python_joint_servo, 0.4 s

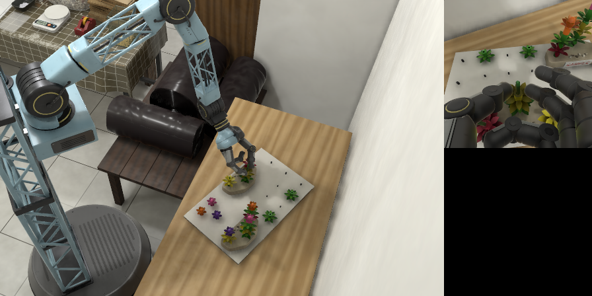R joints -1 62 -12 111 76 -40 88, 675 -303 983, 19 -77 -61, -98 -20 -7, 17, tips 0 -20 175, 30 32 178, 0 20 178, -30 -25 119. Torso joints 757. Base. Camera 29 -1176 2470, 32 53 -79, 88 -47 4
arm.servo_j([-0.013, 1.077, -0.202, 1.931, 1.333, -0.703, 1.536])
arm.gripper.move(0.017)
arm.move_thumb(0.000, -0.020, 0.175)
arm.move_index(0.030, 0.032, 0.178)
arm.move_middle(0.000, 0.020, 0.178)
arm.move_ring(-0.030, -0.025, 0.119)
torso.move(0.757)
base.move(0.000, 0.000, 0.000)

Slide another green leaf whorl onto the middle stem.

arm.servo_j([0.055, 0.996, -0.203, 1.847, 1.642, -0.731, 1.236])
arm.gripper.move(0.020)
arm.move_thumb(0.000, -0.022, 0.176)
arm.move_index(0.030, 0.033, 0.179)
arm.move_middle(0.000, 0.021, 0.179)
arm.move_ring(-0.030, -0.025, 0.120)
